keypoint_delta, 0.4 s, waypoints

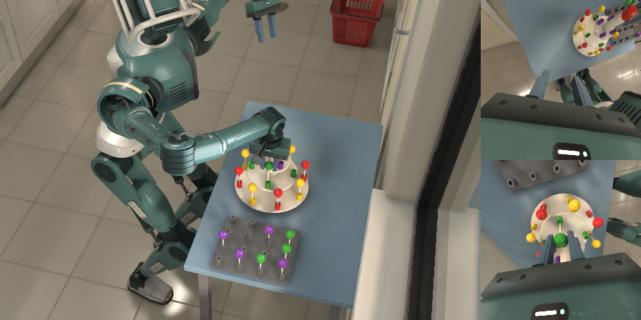R 110 1398 1320, 2 99 13, -97 -1 25, 25. L 109 1223 1723, 18 91 -38, -72 -15 -68, 44. Base. Camera 1577, 1 72 69, 100 -2 0

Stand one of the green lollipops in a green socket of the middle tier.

R508516502468500505516500493 L500500500 B500500500
